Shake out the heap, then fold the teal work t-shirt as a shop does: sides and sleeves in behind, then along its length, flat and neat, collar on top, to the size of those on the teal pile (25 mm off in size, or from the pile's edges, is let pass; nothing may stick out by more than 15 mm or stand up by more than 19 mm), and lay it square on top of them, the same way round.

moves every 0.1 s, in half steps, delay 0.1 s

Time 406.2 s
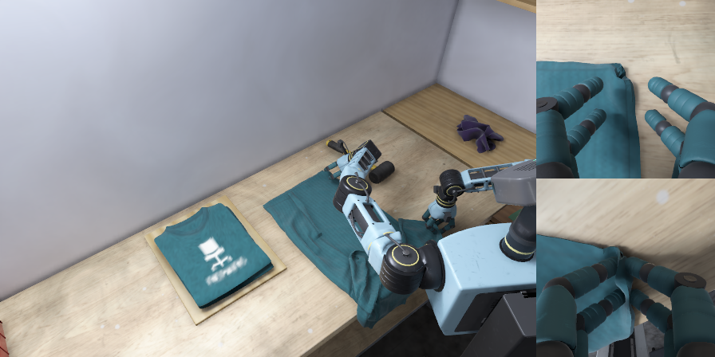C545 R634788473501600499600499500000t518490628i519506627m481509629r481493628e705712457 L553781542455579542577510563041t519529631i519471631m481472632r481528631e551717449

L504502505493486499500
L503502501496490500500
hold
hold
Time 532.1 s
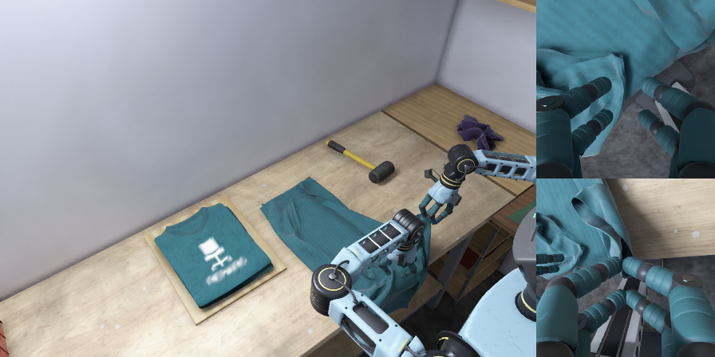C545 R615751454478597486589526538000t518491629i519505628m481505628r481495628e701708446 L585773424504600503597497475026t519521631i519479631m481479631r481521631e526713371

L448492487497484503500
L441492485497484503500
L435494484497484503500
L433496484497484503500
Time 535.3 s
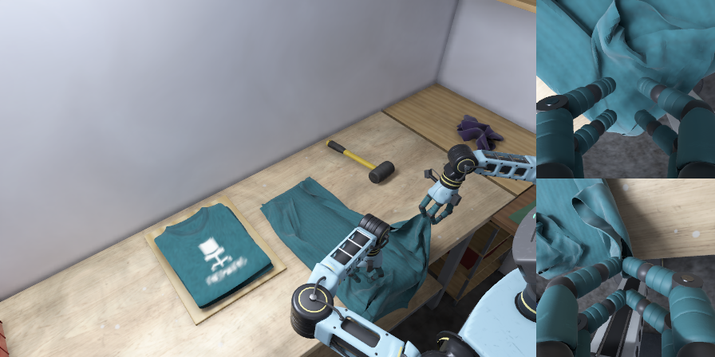C545 R615750454478597486589526538000t518491629i519505628m481505628r481495628e701708446 L560774419500600500600500494017t519517631i519484630m481484630r481517630e514711358

L489524501502508499500t500496498i500506498m500506498r500494498
L490524502502510499500t500498501i500501501m500501501r500498501
L491526504502510499500t500496498i500506498m500505498r500495498
L492526506500508500500t500499501i500499501m500499501r500500501
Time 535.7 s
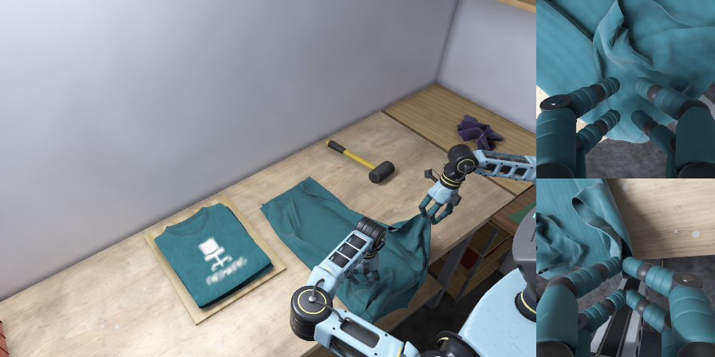C545 R615750454478597486589526538000t518491629i519505628m481505628r481495628e701708446 L558778419500600500599500489010t519514630i519487630m481487630r481513630e514713357

L494526507500506500500t500497499i500505499m500505499r500496499
L497526508t500502501i500498501m500498501r500503501
L501522511t500498499i500504499m500504499r500497499
L501516513t500501501i500497501m500498501r500502501
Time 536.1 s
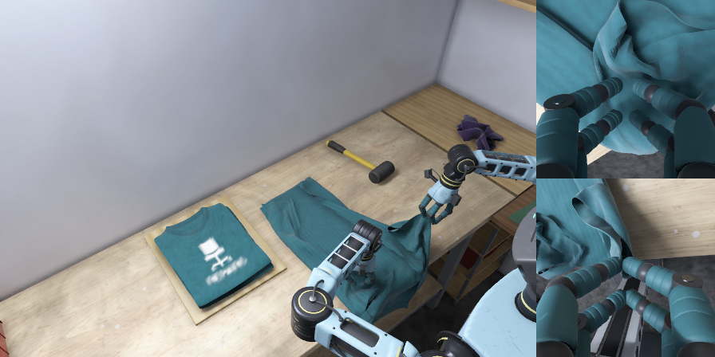C545 R615750454478597486589526538000t518491629i519505628m481505628r481495628e701708446 L557782421500600500599500485006t519512630i519490630m481490630r481511630e515715358

L504510518i500498501r500501501
L504506522
L504504529
L505504535
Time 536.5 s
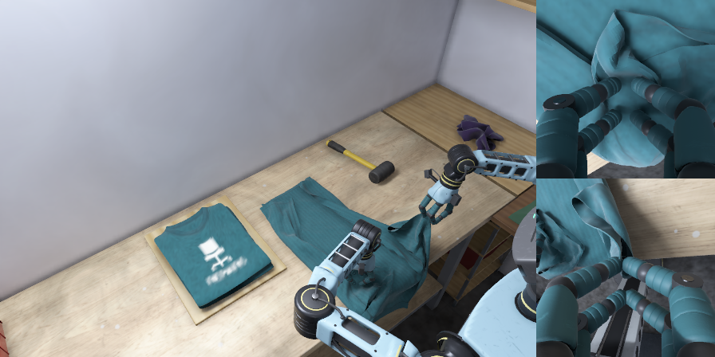C545 R615750454478597486589526538000t518491629i519505628m481505628r481495628e701708446 L558785424500600500599500485008t519513631i519488631m481488631r481512631e517716360

L506502541
L507502543
L506500546
L505502544
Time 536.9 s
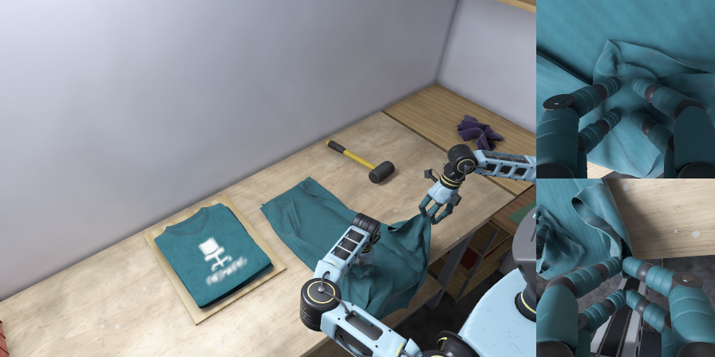C545 R615750454478597486589525538000t518491629i519505628m481505628r481495628e701708446 L559785431500600499599500485009t519513631i519488631m481488631r481513631e521717365

L505500544
L503500540
L501500537
L499498531t500501500i500499500m500499500r500501500
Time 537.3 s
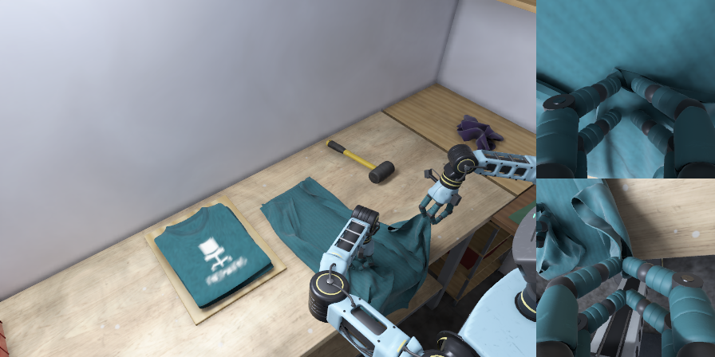C545 R615750454478597486589525538000t518491629i519505628m481505628r481495628e701708446 L560785439500600499599499485009t519513631i519488631m481488631r481513631e526718371

L496494524
L496486520i500498500m500498500
L494474516t500501500i500498500r500501500
L495464513t500502500i500497500m500498500r500502500
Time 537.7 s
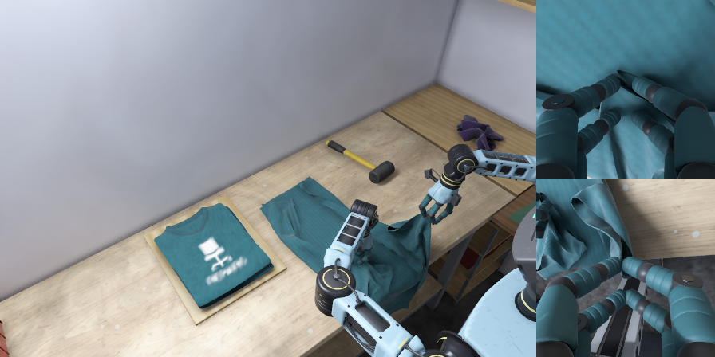C545 R615750454478597486589526538000t518491629i519505628m481505628r481495628e701708446 L559785444500600499599500485010t519514631i519487631m481487631r481513631e530718374

L494460511503498501500
L492462512503494501500t500502500i500496500m500497500r500503500
L486468513505484502500i500498500
L482472513507474501500t500503500i500498500m500497500r500503500
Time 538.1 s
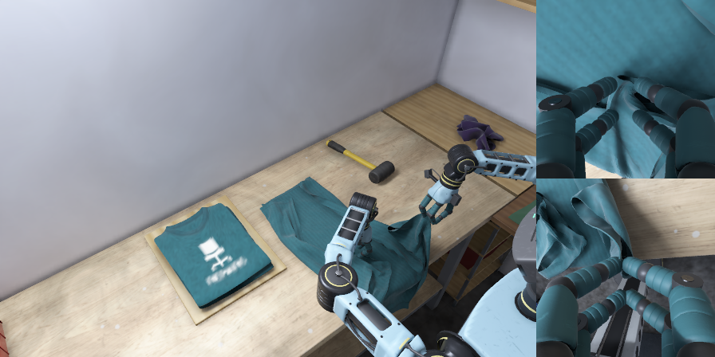C545 R615750454478597486589526538000t518491629i519505628m481505628r481495628e701708446 L558779446500600500599500486015t519516631i519484631m481485631r481515631e531715375

L475474512510468502500
L467476511510464502500t500503500i500497500m500497500r500503500
L462476509512464503500i500498500
L455478507512462503500t500503500i500497500m500497500r500503500
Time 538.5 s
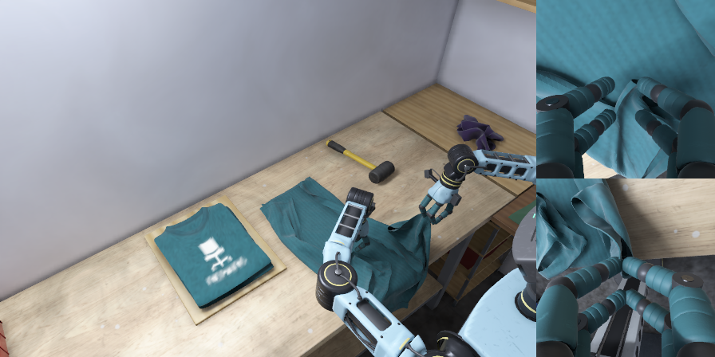C545 R615750454478597486589526538000t518491629i519505628m481505628r481495628e701708446 L555775449499600505600501503020t519519631i519482631m481482631r481518631e530713374

L449480508511464504500
L444480508511464504500t500503500i500497500m500497500r500503500
L439482506510464502500
L434484506510464502500t500502500i500497500m500497500r500503500
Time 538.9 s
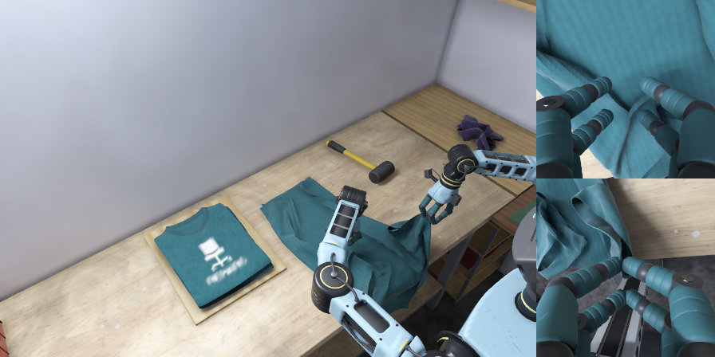C545 R615750454478597486589526538000t518491629i519505628m481505628r481495628e701708446 L547771451495599510597502524026t519522631i519479631m481479631r481521631e527712372

L435486503510466502500
L437488502510470502500t500502500i500498500m500497500r500502500
L444490502508474503500m500498500
L451492503508478503500i500498500r500501500
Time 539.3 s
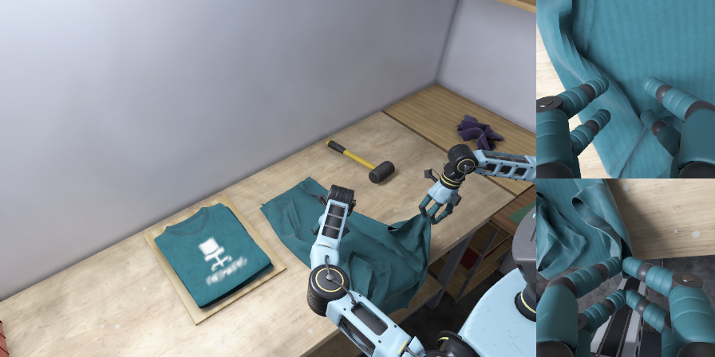C545 R615750454478597486589526538000t518491629i519505628m481505628r481495628e701708446 L536769453492599515590501543031t519524631i519476631m481476631r481524631e524711369

L459494501505482502500i500499500r500501500
L467496500505486502500
L475496498503490501500
L482498499503494501500
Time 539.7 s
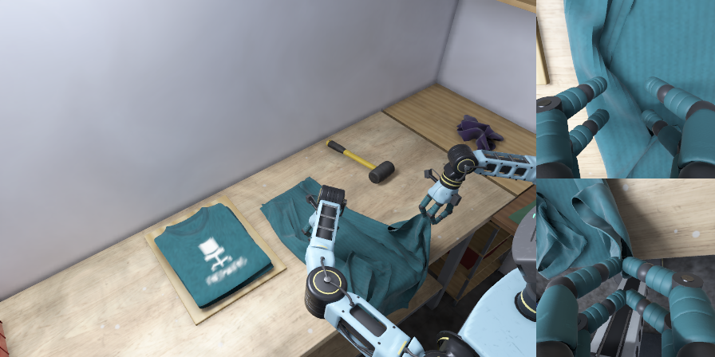C545 R615750454478597486589526538000t518491629i519505628m481505628r481495628e701708446 L529768454489598517585500553033t519525631i519475631m481475631r481525631e523710368

L490498498
hold
hold
hold
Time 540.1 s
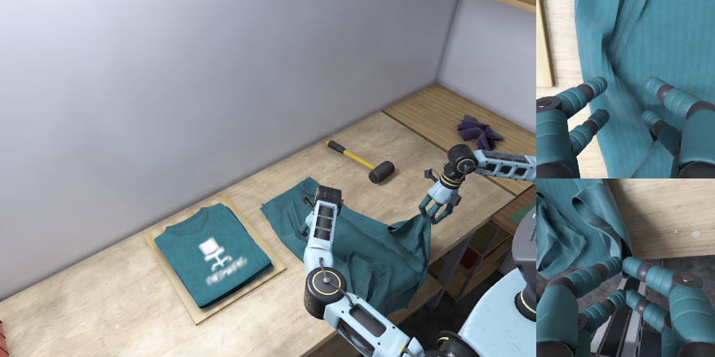C545 R615750454478597486589526538000t518491629i519505628m481505628r481495628e701708446 L526768454489598518583500555033t519525631i519475631m481475631r481525631e523710368

L500498496500496500500
L501500493498494501500
L502500490497486499500
L501502488497482497500
L502506486496476495500
